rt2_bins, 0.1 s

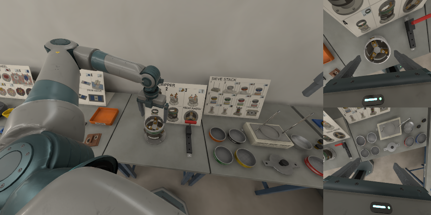R 583 -295 473, 0 0 -100, 0 -100 0, 128. L 440 271 198, 1 0 -100, 15 -99 0, 128. Base. Camera 126 40 682, 60 34 -72, 49 -87 0

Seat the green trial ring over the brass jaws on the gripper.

0 128 128 128 128 128 128 0 128 128 136 128 128 128 0 128 128 128
